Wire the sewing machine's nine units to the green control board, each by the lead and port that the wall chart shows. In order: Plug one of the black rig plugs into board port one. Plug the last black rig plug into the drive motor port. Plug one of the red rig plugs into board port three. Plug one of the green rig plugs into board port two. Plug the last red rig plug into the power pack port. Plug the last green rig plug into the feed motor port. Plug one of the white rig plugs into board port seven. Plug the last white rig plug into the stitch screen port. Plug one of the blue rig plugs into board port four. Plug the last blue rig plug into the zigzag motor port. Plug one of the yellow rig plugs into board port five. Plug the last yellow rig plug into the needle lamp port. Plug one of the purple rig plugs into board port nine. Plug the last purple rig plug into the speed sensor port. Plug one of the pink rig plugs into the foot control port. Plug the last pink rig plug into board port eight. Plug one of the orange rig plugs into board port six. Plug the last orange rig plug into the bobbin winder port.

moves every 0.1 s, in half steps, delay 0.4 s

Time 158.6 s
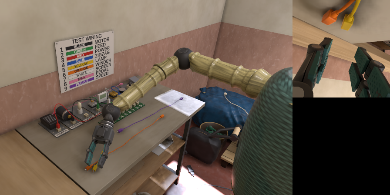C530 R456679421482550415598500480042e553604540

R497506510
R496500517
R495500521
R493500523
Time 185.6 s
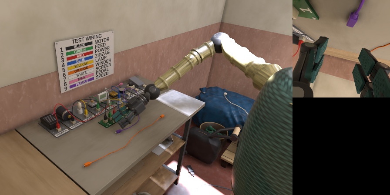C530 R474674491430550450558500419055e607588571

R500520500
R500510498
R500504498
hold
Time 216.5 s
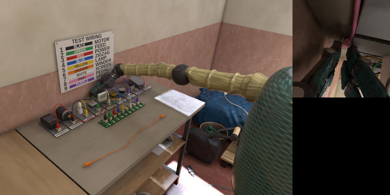C530 R425684577434550443565500424012e554626538

R514394488516486500500e532418526
R516394488520484499500
R517396490522482499500
R517394490522482501500
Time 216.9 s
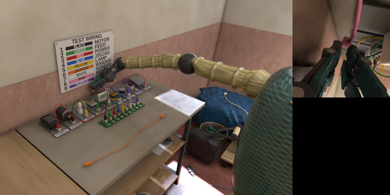C530 R426669576434550444565501424012e564611549

R514398488522482499500
R514396488522482499500
R516396488524480499500
R520398487526480500500e513432492
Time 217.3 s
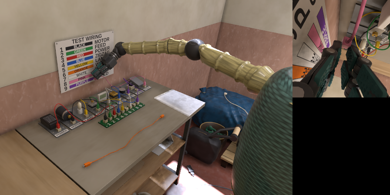C530 R429650574439557445572510431012e570592553

R523402480526480500500
R533408475526478500500
R540418466528478500500
R549432459528478500500
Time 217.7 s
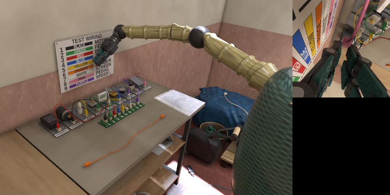C530 R433625572447567448581522446012e572575552

R556446454528478498500
R561462449528478498500e563434501
R565474446530476498500e569440502
R569488446528476500500e569446502
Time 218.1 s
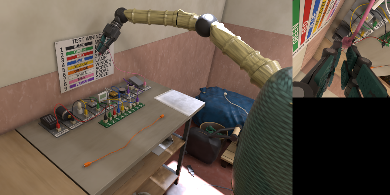C530 R440606567454577455588532465012e579559551

R569500448528478500500e567452501
R568512452528478498500e563460499
R567522458528476498500e556466498
R566534466528476498500e552470499
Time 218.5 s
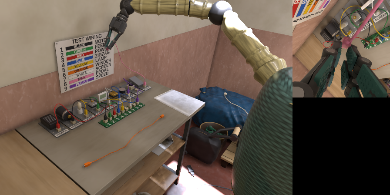C530 R453597557461586467592537488012e594544551

R565544471528478498500e548476499
R561552477528478500500e542480500
R560560481528478500500e538484499
R561568485530478498500e534486499
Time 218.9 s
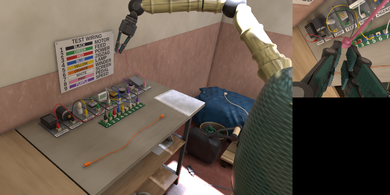C530 R468599547465591480592538511012e608534552

R559572488530478498500
R557574488528478500500
R557576490528478500500e519486493
R550578495528478500500e505488491
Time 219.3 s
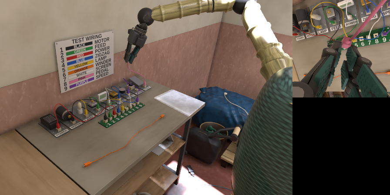C530 R482611542467594494588533534012e618530552

R542584500528478500500e490490489
R528592510528480498500e470496490
R513598520526480498500e453506495
R495596533522482499500e441520500
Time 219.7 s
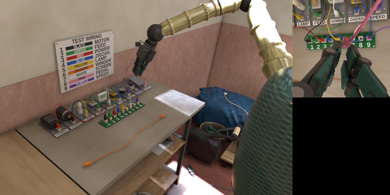C530 R493625540466594508581525552012e624527551

R481590539520486501500e438532507
R477580538516490502500e445538510
R478566533512492500500e453538511
R483544523508494501500
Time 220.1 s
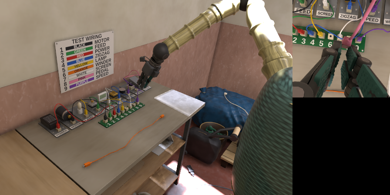C530 R501647543464590523570510570012e618526549

R492524511506496501500
R497508505
R498500502
hold
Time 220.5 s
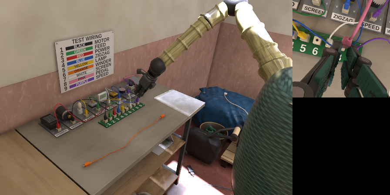C530 R497663550461587530564502577012e606534551

hold
hold
hold
hold
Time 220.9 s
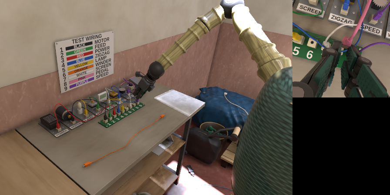C530 R495668553460586532562500578012e604536551

hold
hold
hold
hold
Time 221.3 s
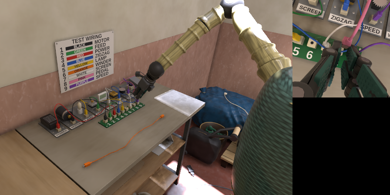C530 R495668553460586532562500578012e604536551

hold
hold
R505502493
R512504488
